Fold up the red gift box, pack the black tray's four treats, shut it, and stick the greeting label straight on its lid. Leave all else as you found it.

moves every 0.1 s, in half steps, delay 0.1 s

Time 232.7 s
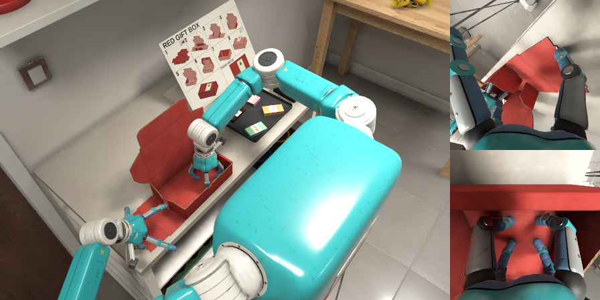C550 R479752432500600500510500400046t500470622i530500623m500530623r470500623e530676478 L440741378539578548450562440125t500565625i598500606m500427623r400500605e423694280

Ri499500502m500501502 L505482506517500486500t500504496
Ri498500502 L504478505514500488500t500503497
Rm500502501 L503474503511500491500t500496500
L504470505509500492500t500487503
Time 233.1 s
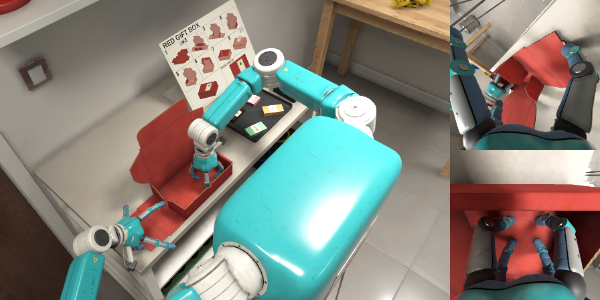C550 R479752432499600500510500400046t500470623i530500623m500529624r471500624e530675478 L440738378547567557457574448126t500574620i598500606m500427623r400500605e425696276

L506470508t500478506
Ri500500499m500501499r499500498 L509470511t500471507
Ri500500498m500501498 L514470517502500499500t500471507
Ri499500498m500502498r497500498 L519472523502500499500t500470505
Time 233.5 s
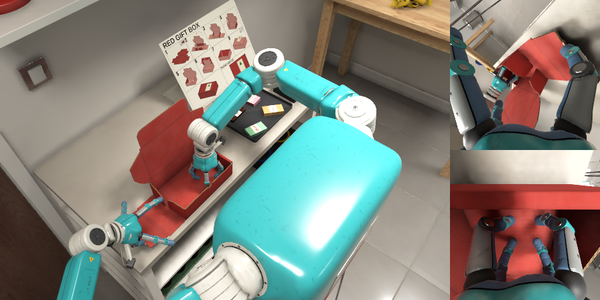C550 R479752432500600500510500400046t500470623i530500624m500529624r471500624e530675478 L440732379548564560459577450126t500571621i598500606m500427623r400500605e424694275

Rt500501500m500504499r498500499 L517482517t500473502
Rm500503500r500500501 Lt500484500
Rt500502501i501500501m500500501 Lt500509499
Rt500502502i501500503m500499503 Lt500522498
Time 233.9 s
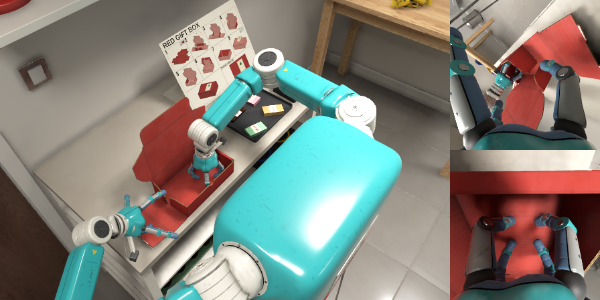C550 R479752432499600501509501400048t500470623i529500622m500531622r469500622e530675478 L443728382548564560459577450099t500539626i598500606m500427623r400500605e423693278

Ri500500503m500496503r502500502 Lt500522498
Rm500494502 Lt500513498
Ri501500502m500495502r501500500 L498498501t500506499
Rt500503498i502500501 L497500503
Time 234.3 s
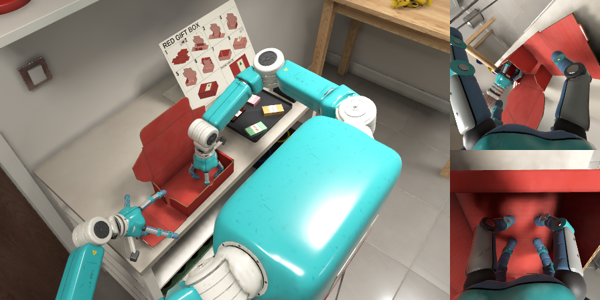C550 R479752432499600500510500400046t500470625i529500624m500529624r470500624e530675478 L443728382549563560460577451121t500562624i598500606m500427623r400500605e423694277

hold
Rt500499498i502500498m500504497
Rt500498500i503500498m500507498r499500500
Ri504500498m500507498
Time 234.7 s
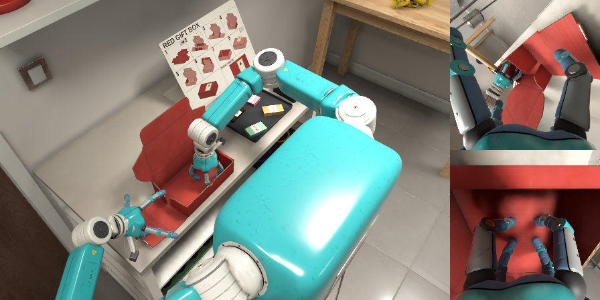C550 R479752431499600499510499401041t500472623i529500623m500527624r471500623e530676478 L443729382549563560460577451124t500564623i598500606m500427623r400500605e423694278

Rt500498501i504500499 L496496493
Rt500497502i502500501m500500501r497500501 L490496479502500499500
Rt500495503i499500502m500498501r496500502 L483506467505500496500
L477522464509500492500
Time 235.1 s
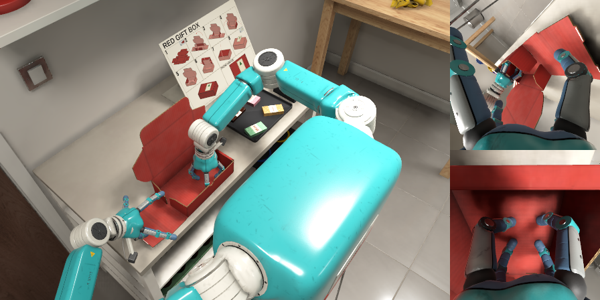C550 R479752432499600500510500400048t500472622i532500622m500533622r471500622e530676478 L442728380549563560460578451124t500564623i598500606m500427623r400500605e424693276

Rt500497501i496500502m500495501r499500501 L477534473509498492500
Rt500495500i494500502m500493501r499500500 L486540486508500494500
Rt500494500i492500502m500495501 L497534497507500496500
Rt500496499i491500501m500495500 L505524506505500496500
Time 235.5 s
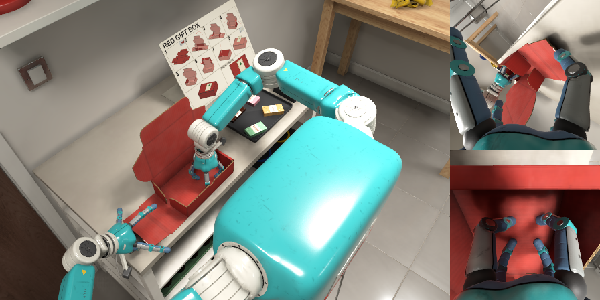C550 R479752432499600500510500400047t500470624i531500623m500530623r470500623e530675478 L438735374552556564464583456124t500564623i598500606m500427623r400500605e428697270

Rt500501500 L509514514505500496500
Rt500503500i492500499m500500499 L511504517
L513496518503500497500
Rt500502500i502500499m500504500r501500500 L511490517503500497500
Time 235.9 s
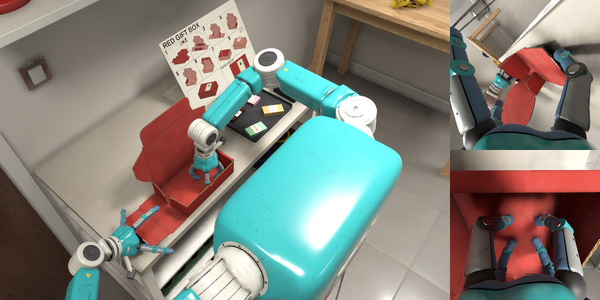C550 R479752432501600500510500400044t500468623i529500624m500526623r470500623e530675478 L439739376553553566466585459124t500564623i598500606m500427623r400500605e429701271

Ri503500498r502500500 L513482518506500498500
Ri503500498 L517472520510500499500
Rm500504500 L518470521511500501500
Ri500500501m500505501r499500501 L519476523512500505500
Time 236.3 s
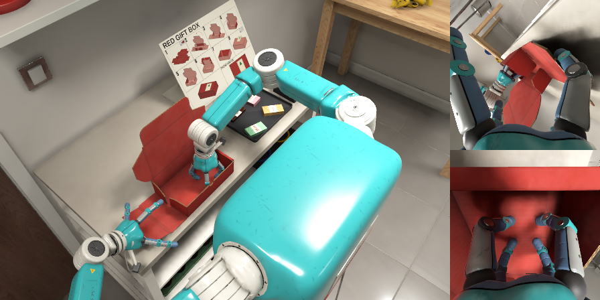C550 R479752432500600500510500400044t500470623i531500622m500528623r471500623e530676478 L443735380554549569467587464124t500565623i598500606m500427623r400500605e429702273

Rm500507502r498500502 L521484524512500508500
L522488526512500511500
Ri496500502m500502502r497500501 L523492527512500514500t500497500
Rt500499501i494500502r495500501 L523494527512500514500t500495500
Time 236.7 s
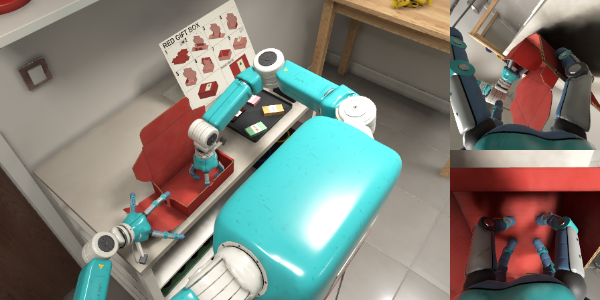C550 R479752432499600500510500400045t500471623i532500622m500529623r472500623e530675478 L447731385551546573462588471126t500566623i598500606m500427623r400500605e428704275

Ri493500502m500502501r494500500 L522494526513500512500t500493501
Ri492500502m500503501r493500500 L521490524513500512500t500491501
Ri492500501 L516490518509500511500t500489501
Rt500500499i492500500m500503500r501500500 L508494509t500489501
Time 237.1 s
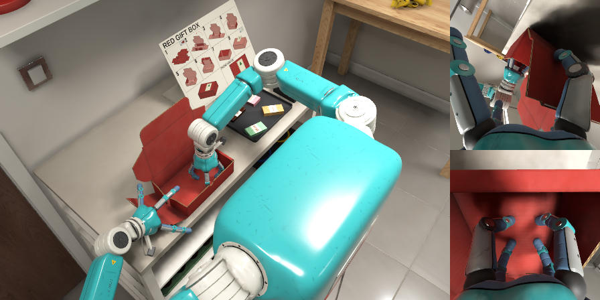C550 R479752432500600500510500400047t500470624i530500624m500530624r467500623e530675478 L451730391546544577453586479122t500563623i598500606m500427623r400500605e428705278

hold
L501498502502502499500t500498501
Ri501500499m500498500r505500500 Lt500506500
Ri502500497r508500499 L500500500500500500500t500513499
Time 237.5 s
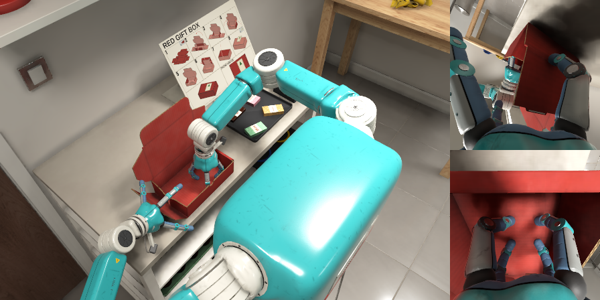C550 R479752432501600500510500400049t500470623i529500624m500532624r467500623e530675478 L453729392545544578451585481115t500555623i598500606m500427623r400500605e427705278

Ri503500497m500496499r510500499 L498500501t500517497
Ri501500497m500496499r510500499 Lt500516496
Rt500501501i500500501m500496500r507500500 Lt500509498
Ri499500502m500495500r500500501 Lt500497502
